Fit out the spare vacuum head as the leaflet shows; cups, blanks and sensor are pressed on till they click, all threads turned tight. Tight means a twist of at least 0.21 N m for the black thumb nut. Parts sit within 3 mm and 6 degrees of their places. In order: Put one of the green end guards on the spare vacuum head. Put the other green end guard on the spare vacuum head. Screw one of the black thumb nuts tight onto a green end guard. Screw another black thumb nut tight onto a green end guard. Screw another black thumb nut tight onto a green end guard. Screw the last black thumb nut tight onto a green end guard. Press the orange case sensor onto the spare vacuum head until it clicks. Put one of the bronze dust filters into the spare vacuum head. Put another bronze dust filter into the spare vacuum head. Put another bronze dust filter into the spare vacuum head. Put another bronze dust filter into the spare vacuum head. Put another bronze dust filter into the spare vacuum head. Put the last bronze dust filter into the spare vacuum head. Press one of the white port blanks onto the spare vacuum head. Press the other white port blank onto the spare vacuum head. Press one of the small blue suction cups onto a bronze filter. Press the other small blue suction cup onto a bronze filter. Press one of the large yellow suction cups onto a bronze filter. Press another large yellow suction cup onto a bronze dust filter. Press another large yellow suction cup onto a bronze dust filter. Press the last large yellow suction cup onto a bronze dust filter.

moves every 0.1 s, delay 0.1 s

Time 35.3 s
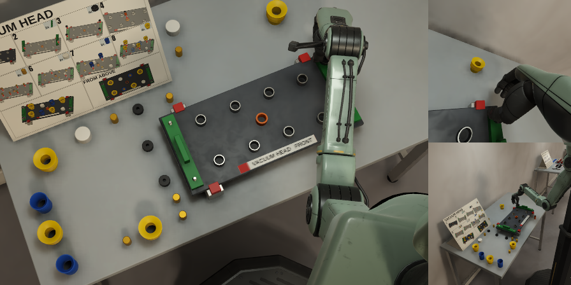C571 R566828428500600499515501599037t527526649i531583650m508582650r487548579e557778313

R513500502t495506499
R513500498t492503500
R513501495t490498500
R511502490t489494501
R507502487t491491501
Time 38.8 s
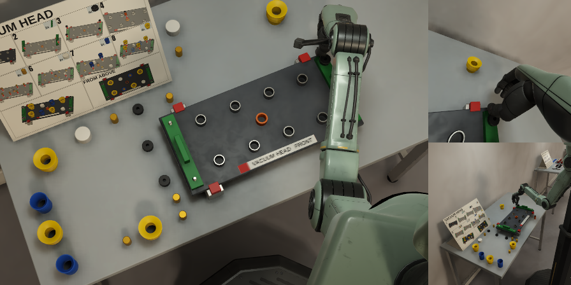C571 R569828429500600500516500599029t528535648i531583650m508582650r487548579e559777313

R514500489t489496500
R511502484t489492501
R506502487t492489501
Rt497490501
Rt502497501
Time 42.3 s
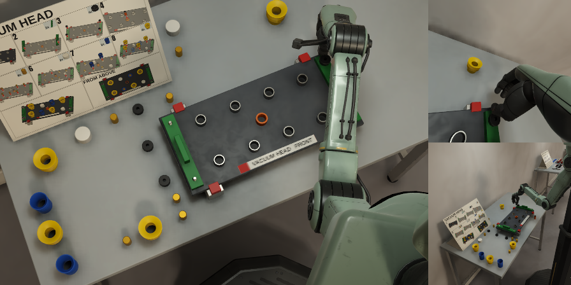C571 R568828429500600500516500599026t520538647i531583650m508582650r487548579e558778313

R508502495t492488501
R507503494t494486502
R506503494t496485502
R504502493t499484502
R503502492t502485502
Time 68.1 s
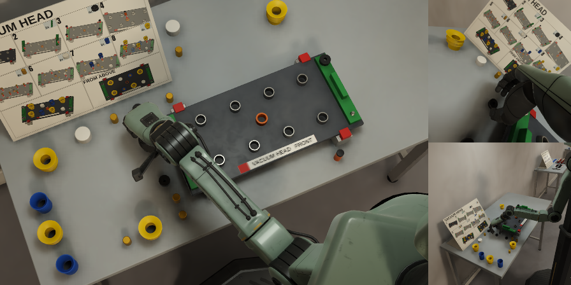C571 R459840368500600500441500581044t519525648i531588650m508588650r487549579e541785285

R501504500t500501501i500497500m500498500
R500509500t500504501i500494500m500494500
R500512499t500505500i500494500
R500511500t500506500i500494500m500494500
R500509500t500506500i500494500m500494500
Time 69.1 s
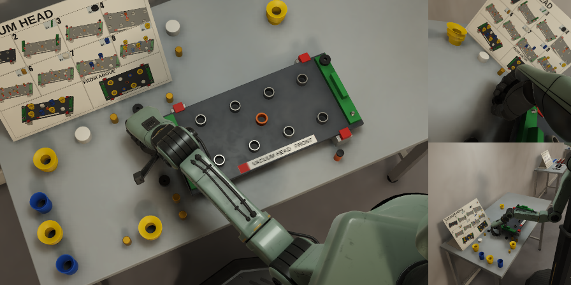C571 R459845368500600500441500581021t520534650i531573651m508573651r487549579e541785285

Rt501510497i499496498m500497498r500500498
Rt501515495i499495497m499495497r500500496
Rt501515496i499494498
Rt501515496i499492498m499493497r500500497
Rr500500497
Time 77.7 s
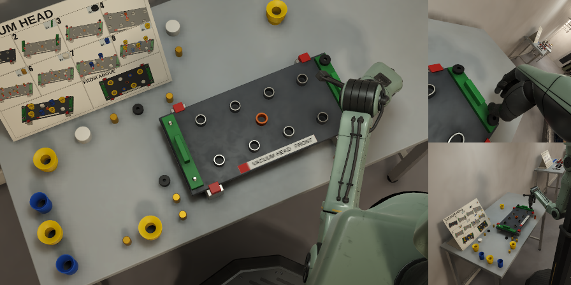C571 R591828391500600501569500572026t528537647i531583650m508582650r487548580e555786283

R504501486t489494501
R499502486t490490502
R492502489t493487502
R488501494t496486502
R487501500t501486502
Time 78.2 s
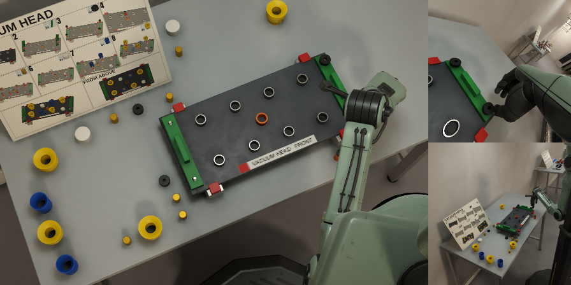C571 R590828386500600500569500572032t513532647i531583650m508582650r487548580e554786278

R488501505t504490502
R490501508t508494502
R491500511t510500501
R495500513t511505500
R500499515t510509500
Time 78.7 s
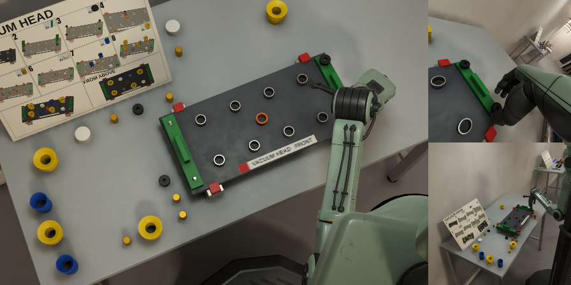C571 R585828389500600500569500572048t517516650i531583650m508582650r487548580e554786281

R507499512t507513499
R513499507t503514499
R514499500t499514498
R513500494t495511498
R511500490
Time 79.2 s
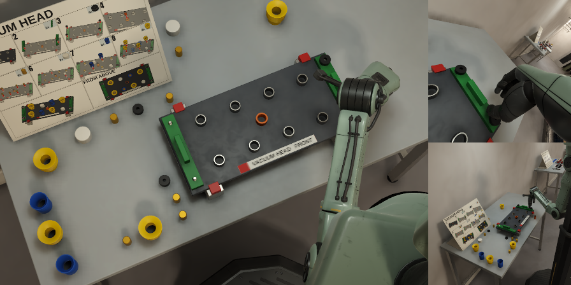C571 R589828392500600500569500572030t530533648i531583650m508583650r487548580e555786284

R509500488t490501500
R504501487t489495501
R498501486t490491502
R492502489t492488502
R488501495t496486502
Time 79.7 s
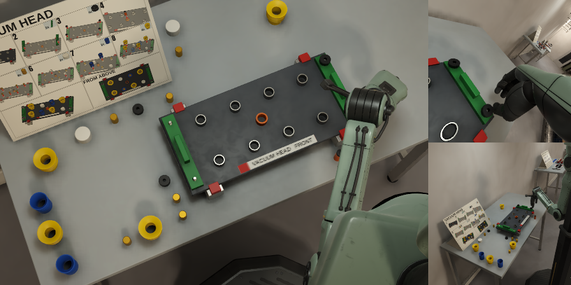C571 R591828386500600501569500572026t514538647i531583650m508583650r487548580e555786278

R488501501t501486502
R489501505t504489502
R489501508t508493502
R490500510t512499502
R494500513t513504501
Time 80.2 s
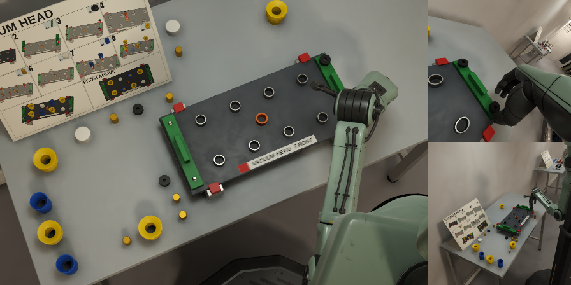C571 R585828388500600500569500572046t513517649i531583650m508583650r487548580e554786280

R500500515t511509500
R508499512t507512499
R513499506t503513499
R514499500t499513498
R513499495t495510498
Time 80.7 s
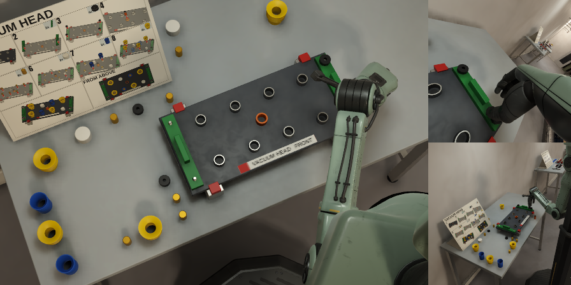C571 R588828393500600500569500572037t530527649i531583650m508583650r487548580e555786284

R511500491t493507499
R509500488t491502500
R504500486t489496501
R499501486t488492501
R492502489t490488502
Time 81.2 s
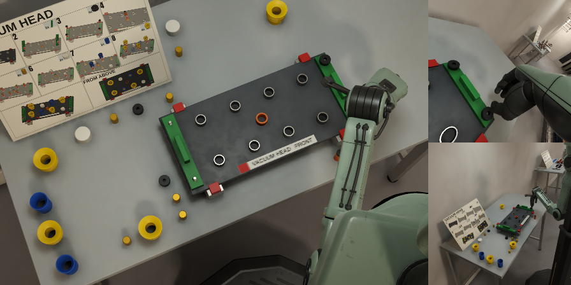C571 R592828387500600501569500572023t519540646i531583650m508583650r487548580e555786280

R488501494t494486502
R487501500t499486502
R488501505t503488502
R485501507t507492502
R483500508t511498502
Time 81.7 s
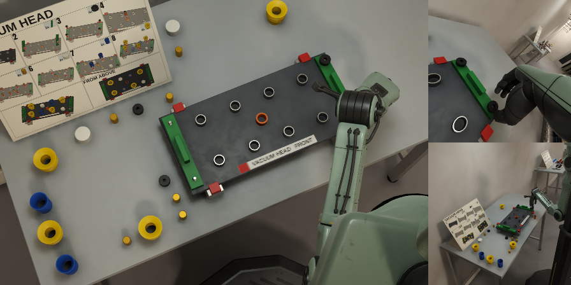C571 R586829387500600500569500572043t510521649i531583650m508583650r487548580e554786278

R489500506t511503501
Rt506505500
Rt501506499
Rt499506499
R500499500
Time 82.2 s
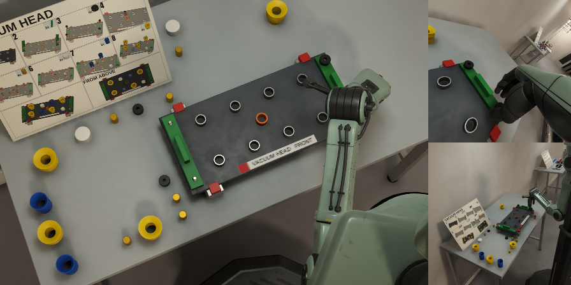C571 R583829388500600500569500572037t520526649i531583650m508583650r487548580e554786279

Rt499504500
hold
R500499501t499504499
hold
Rt499504499
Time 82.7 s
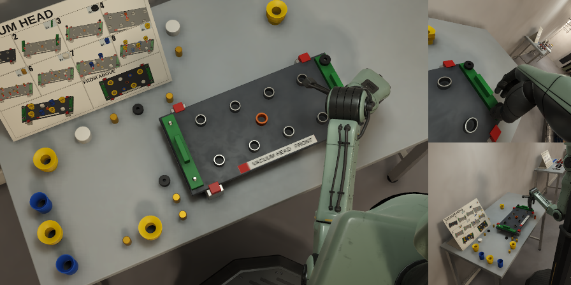C571 R582828389500600500569500572036t519528649i531583650m508583650r487548580e554786279

Rt499505499
hold
R502500501
R503500503t500505499
R504499505t500506499
R505499505
R506500505t499508499
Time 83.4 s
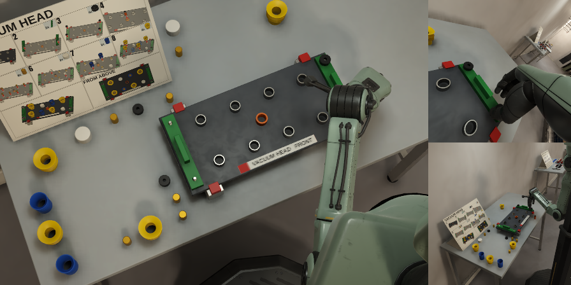C571 R583828390500600500569500572038t521526649i531583650m508583650r487548580e554786281

R506500506t498510499
R507500505
R508500503t497514498
R509500503t496516497
R510500503t495518497
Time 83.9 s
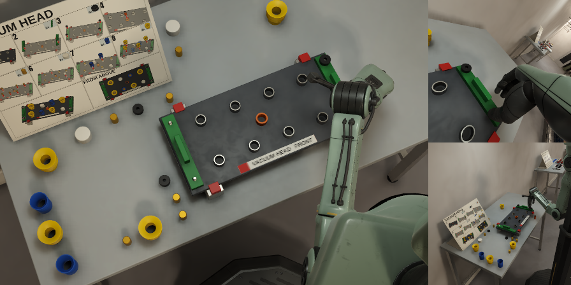C571 R585828391499600500569500572042t523522650i531583650m508583650r487548580e555786283

R511500502t494520496
R512501500t492522495
R512501498t490523495
R501500500500500500500t488525494
Rt486525494
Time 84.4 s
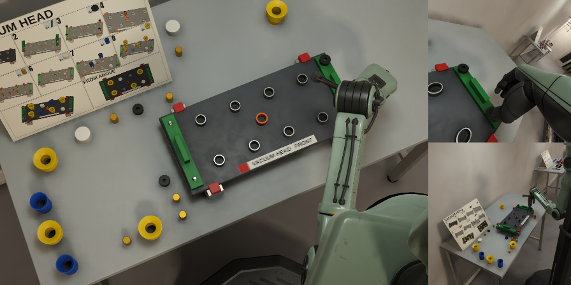C571 R585828392499600500570501571039t526525649i531583650m508583650r487548580e555786283

Rt487524494
R505501499t488511496
Rt498494502
R498500500t505485504
R500499501500499500500t507484504
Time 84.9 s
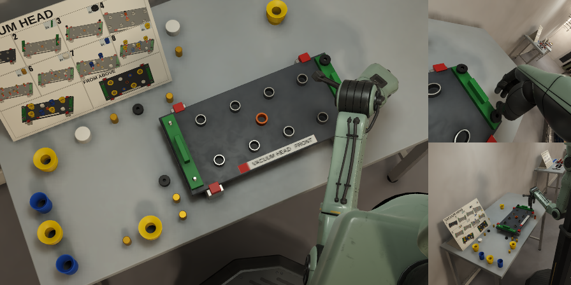C571 R587828392499600501570500572019t515544645i531583650m508583650r487548580e555786283

R508499505t506483504
R514496507499499499500t504482504
R510489504t503486502
R500485497t501494501
R484489482t499502500
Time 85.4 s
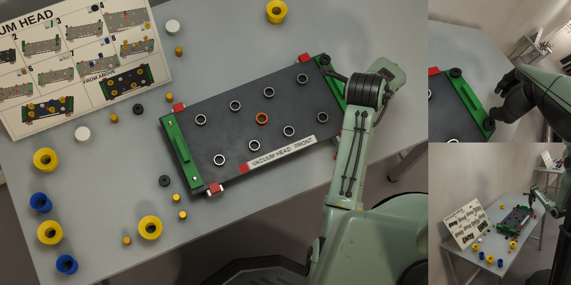C571 R591824394500600500569500573040t521524649i531583650m508583650r487548580e556785286

R474497470t498505499
R480501475t498505499
R491505487500498500500
R497513496500492501500
R500517500500487501500
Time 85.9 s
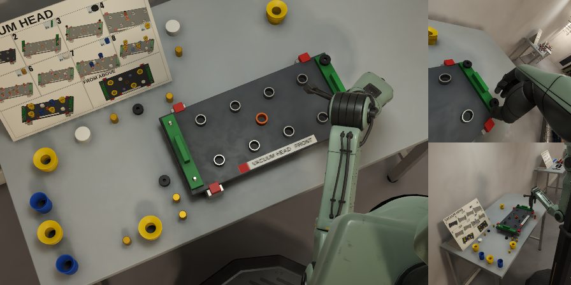C571 R582825384500600500565500576035t519529649i531583650m508583650r487548580e553786275

R500511500500491500500
R500503499500497500500
hold
hold
R500500501
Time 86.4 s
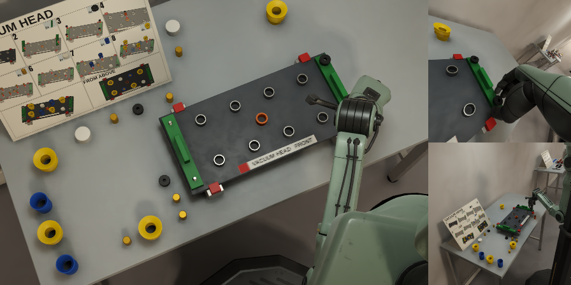C571 R582828384500600500558500581034t519529649i531583650m508583650r487548580e553786273

hold
R499500500
R499501500
hold
hold
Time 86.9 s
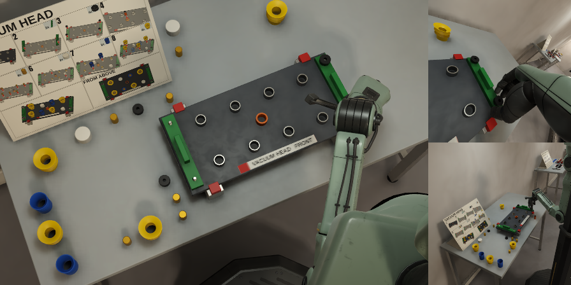C571 R582829384500600500558500581034t519529649i531583650m508583650r487548580e553786273

R500500500500499500500
R502499500500494500500t500503500i500496500m500496500
R504499501500489500500t500504500i500495500m500495500
R503500501500487500500t500504500i500495500m500495500
R501500500500487500500t500504500i500495500m500495500
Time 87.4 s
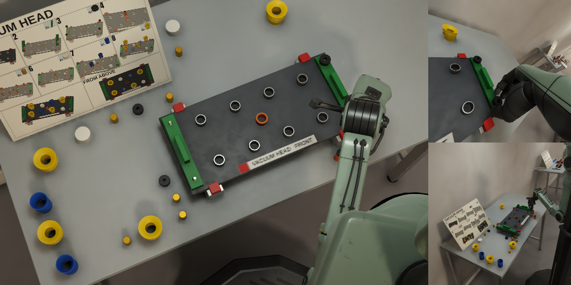C571 R583829384500600500546500589027t519532649i531578650m508578650r487548580e553786273

R501500500500487500500t500499500i500495500m500495500
R501500500501488500500i500495500m500495500
R501500500501492500500i500495500m500495500
Ri500495500m500495500
Rt500507499i499497499m500498499
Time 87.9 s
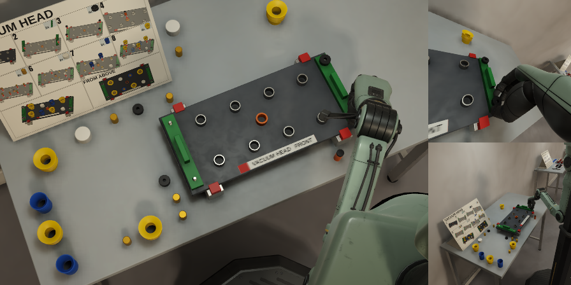C571 R583829384500600501530499595022t520531649i531572650m508571650r487548580e553786273

Rt501520495i498492497m500493496r500501497
Rt503532490i497486494m499488493r500500496
Rt503533488i497484494m499485493
Rt503533488i497482493m499484493r500500497
R500500500499502500500r500500497
R500500500499512500500r500500497
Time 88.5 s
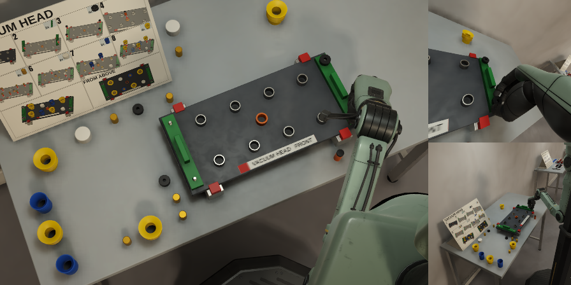C571 R583829384500600500531500595017t520535648i531571650m508570649r487549575e553786273

R500500500500523500500r500501497
R500500500500528500500t505533488m499484492r500501497
R501500500500529500500
R501500499500530500500t510533488i497485494m499482491r500501497
R501500499500530500500
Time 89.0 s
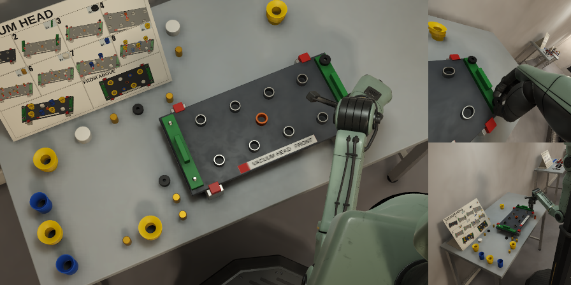C571 R583829384500600500569500572016t513535648i532569649m507571650r487550570e554786276

R501500500499530500500
R500499500499530500500t514532488r500501498
R500499500499530500500
R500499500500529500500t517532488i495486494
R500499499500519500500t519532489m500481491
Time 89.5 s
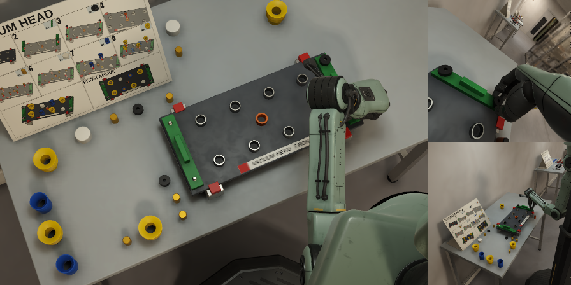C571 R583829384500600500597500524014t510537647i532568649m507572650r487551567e553785289

hold
R500499499499502501500t522532488m499480490
hold
Rt515527492i497486495m498485493
Rt507510498i499495498m500495498
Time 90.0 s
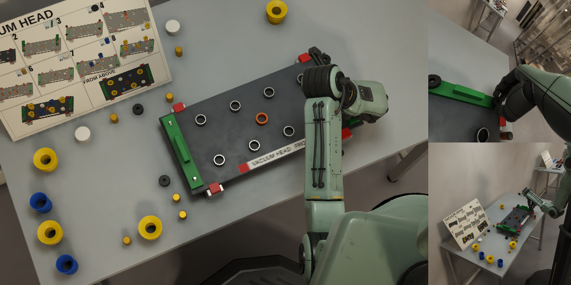C571 R584829384500600500599500513015t511536647i531570650m508571650r487551567e553785291

R499500501t499500500i500500499m501501500
R499501501t500499500i500501500m501501500
Rm501501500
Rt502499500i500501500
R499500500t502497500i499502500m501502500
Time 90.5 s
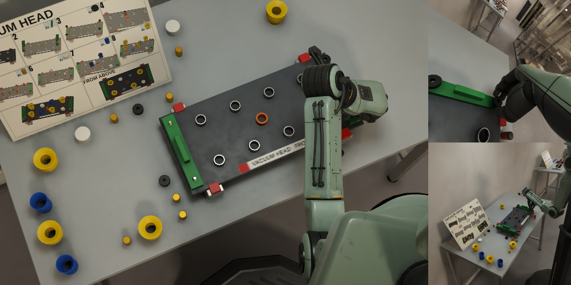C571 R583829384500600500599500513020t509534647i532572650m509574650r487551567e553785291

R499499500t504494500i500508500m500507499r500499503
R499498500t507492501i500513500m500512499r500498506
R497489499500496500500t507492501i499514500m499514499r500499508
R493480497500490500500t505495501i499508500m499508500r500499507
R484478494500486500500t503498500m499502500r500499506
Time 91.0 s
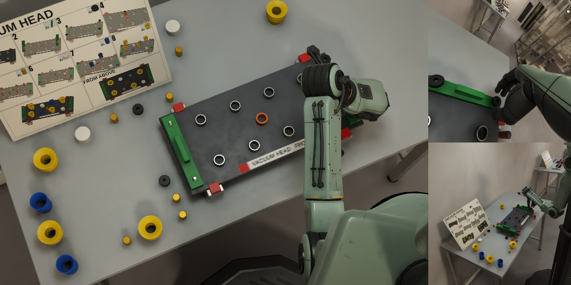C571 R582824384500600500598500520045t517524648i531587650m508589649r487549575e553785289

R474482491500483500500t502500500r500499504
R468487488500481500500
R467492488500481500500r500500501
R466495488500482500500
R466497488500482501500
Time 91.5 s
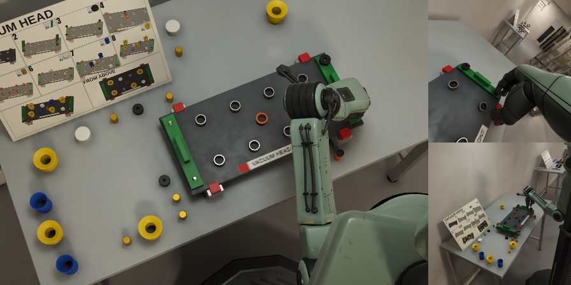C571 R565817378501600500586499552044t519524648i531588650m508588649r487548579e552786277

R466499488499481501500
R466500488499481501500
R465500488500482501500
R464500488500481501500
R465501488500481501500
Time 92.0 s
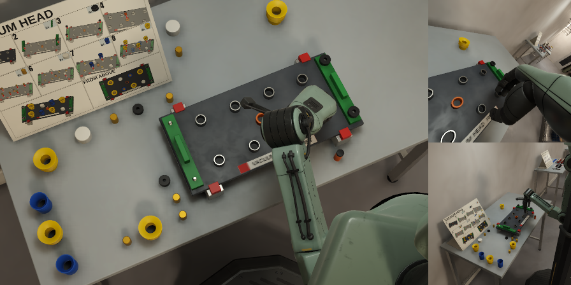C571 R546817371501600500562499578044t519524648i531588650m508588649r487548579e555786267

R466501488500481501500
R466501488499482501500
R465500488499482501500
R465500488500481501500
R465501488500481501500
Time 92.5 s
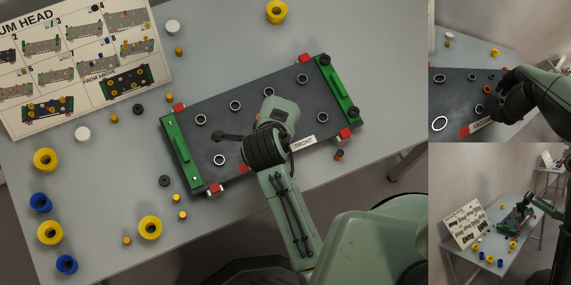C571 R526817365501600500531500595044t519524648i531588650m508588649r487548579e558786262

R466500488500481501500
R466500488499481502500
R465500489499482502500
R465501489500482501500
R465501488500481501500
